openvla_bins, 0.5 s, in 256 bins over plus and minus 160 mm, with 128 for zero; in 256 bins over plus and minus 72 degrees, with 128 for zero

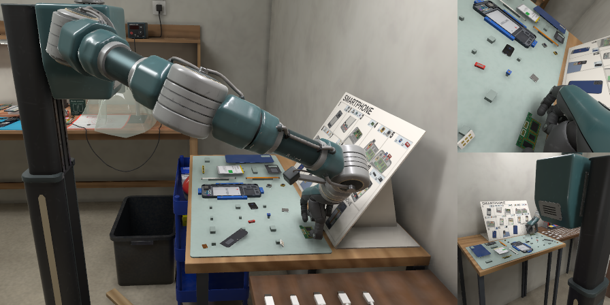R 183 177 844, -8 94 33, -8 -34 94, 31, tips 16 15 108, 16 79 108, 6 43 74, -10 40 66, -21 39 60. Base. Camera 1306, 2 -94 -33

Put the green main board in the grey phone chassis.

127 137 131 128 128 127 82 128 128 128 128 128 128 128 128 128 128 128 128 128 128 128 128 128 128
